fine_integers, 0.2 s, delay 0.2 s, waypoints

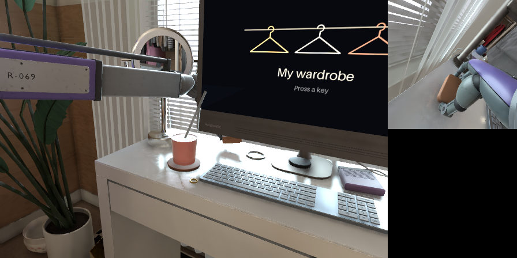R 340 -758 42, -1 -18 -98, -53 -83 16, 41, tips 15 2 122, 15 83 112, 7 32 70, -8 28 65, -17 31 57. Camera -445 -394 335, 92 -25 -30, -26 -97 2
34038,-75833,4190,28490,-8169,623,4095,1478,171,12182,1545,8327,11193,656,3204,7038,-783,2831,6522,-1667,3116,5662

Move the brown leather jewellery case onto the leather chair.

34902,-76159,4460,28548,-5054,-493,2661,1536,1496,12260,1643,7365,11069,655,3204,7041,-779,2848,6302,-1626,3119,5714
